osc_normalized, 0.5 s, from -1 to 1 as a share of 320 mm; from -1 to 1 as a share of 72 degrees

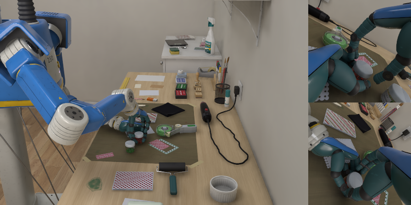R 474 -67 49, -2 0 -100, 67 74 -1, 50, tips 15 14 124, 21 79 125, 4 79 126. L 482 -80 13, 26 -91 -33, -96 -27 0, 10, tips 16 -26 124, 16 -58 123, 6 -46 60. Base. Camera 489 -1285 693, 4 92 -38, 100 -4 0

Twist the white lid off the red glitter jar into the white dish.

[0.009, -0.002, -0.009, -0.006, -0.007, -0.813, -0.05, 0.000, 0.000, 0.000, 0.000, 0.000, 0.000, 0.000, 0.000, 0.000, 0.000, 0.000, 0.000, 0.000, 0.000, 0.000, 1.00, 0.000, 0.000, 0.000, -0.004, -0.003, 0.003, 0.000, 0.000, 0.000, 0.000, 0.000, 0.000]
